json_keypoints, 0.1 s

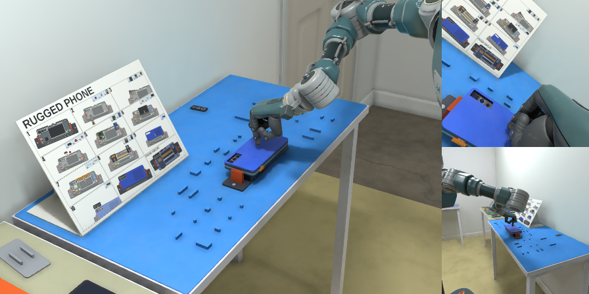R 456 -226 73, 19 -11 -98, 84 -49 22, 0, tips 22 45 82, 17 48 124, 6 44 75, -10 40 67, -23 39 60. Base. Camera 456 1052 799, 7 -86 -50, -100 -6 -3
{"arm": {"points": [433.0, -212.9, 190.3, 447.2, -220.7, 71.0, 464.0, -230.6, 75.3], "thumb": [22.1, 45.3, 81.7], "index": [17.2, 48.0, 124.5], "middle": [5.9, 43.6, 75.2], "ring": [-10.0, 40.5, 66.7], "little": [-22.7, 38.8, 60.2]}, "base": [0.0, 0.0, 0.000]}

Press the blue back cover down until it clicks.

{"arm": {"points": [432.7, -212.1, 179.6, 447.6, -220.4, 60.4, 464.5, -230.2, 64.9], "thumb": [21.4, 44.4, 79.9], "index": [17.0, 47.8, 125.1], "middle": [6.0, 43.9, 74.1], "ring": [-10.0, 40.5, 66.5], "little": [-22.4, 38.9, 60.1]}}
